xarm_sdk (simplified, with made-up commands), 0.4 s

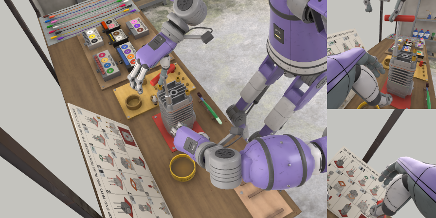R 553 58 351, 30 5 -95, 94 14 31, 58, tips 15 10 124, 24 83 125, 6 83 125, -10 40 66. L 488 179 213, -40 -48 -78, -64 76 -13, 49, tips 15 -15 124, 24 -78 126, 6 -79 125, -10 -41 66. Base. Camera 678 537 891, -18 -57 -80, -89 43 -11
right.set_servo_cartesian([553.2, 57.8, 351.3, 162.2, -0.2, 98.7])
right.set_gripper_position(511)
right.move_thumb(15.1, 9.9, 124.5)
right.move_index(23.6, 82.6, 125.1)
right.move_middle(6.1, 82.6, 125.3)
right.move_ring(-10.0, 40.5, 65.7)
left.set_servo_cartesian([488.2, 178.8, 213.3, -170.3, -37.3, -145.7])
left.set_gripper_position(433)
left.move_thumb(15.3, -14.7, 124.3)
left.move_index(23.9, -78.4, 125.7)
left.move_middle(6.4, -78.9, 125.5)
left.move_ring(-10.2, -40.6, 65.9)
base.move(0.0, 0.0, 0.0)

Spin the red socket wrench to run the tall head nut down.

right.set_servo_cartesian([522.1, 11.1, 352.3, 161.8, -0.2, 98.7])
right.set_gripper_position(506)
right.move_thumb(15.4, 11.0, 124.4)
right.move_index(23.8, 82.2, 125.1)
right.move_middle(6.0, 81.9, 125.4)
right.move_ring(-10.2, 40.6, 65.6)
left.set_servo_cartesian([488.0, 178.3, 214.2, -170.3, -37.3, -145.7])
left.set_gripper_position(432)
left.move_thumb(15.3, -14.2, 124.3)
left.move_middle(6.4, -78.9, 125.6)
left.move_ring(-10.2, -40.8, 65.3)
base.move(0.0, 0.1, 0.0)
